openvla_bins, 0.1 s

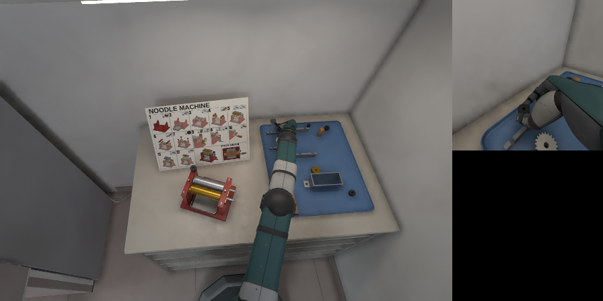R 263 -121 1209, -35 -9 93, 85 -45 28, 10, tips 15 30 124, 15 65 125, 7 44 63. Base. Camera 1012, 0 -53 -85

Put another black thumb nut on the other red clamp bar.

115 134 113 128 126 125 0 128 128 128 128 128 128 128 128 128 128 128 128
